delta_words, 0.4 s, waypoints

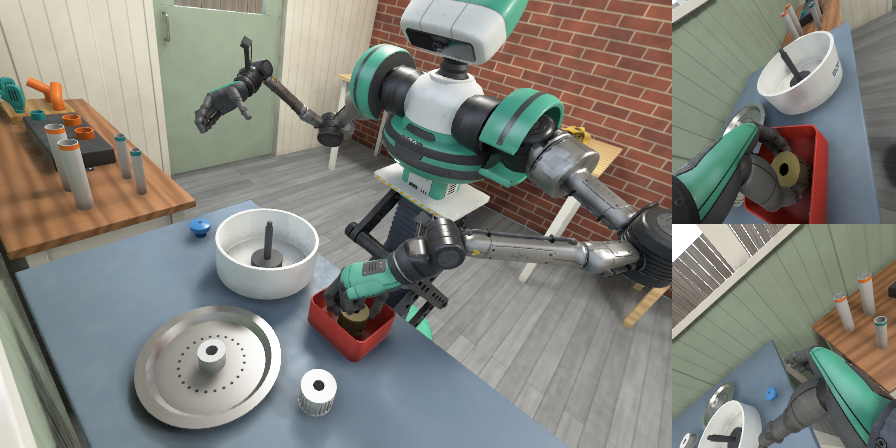R -231 316 874, 27 38 -88, -95 23 -20, 96, tips 15 -12 123, 21 106 124, 4 106 125, -13 107 122, -28 104 102. L 112 484 452, 0 100 0, 99 0 -14, 46, tips 16 -12 124, 24 -72 126, 7 -74 126, -10 -43 56, -22 -41 51. Camera 533, 9 55 83, 99 -16 0

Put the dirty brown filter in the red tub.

R right 0 L down 13 tipaway 0 close 14t501485498i499507499m500508498r500501500l501501500
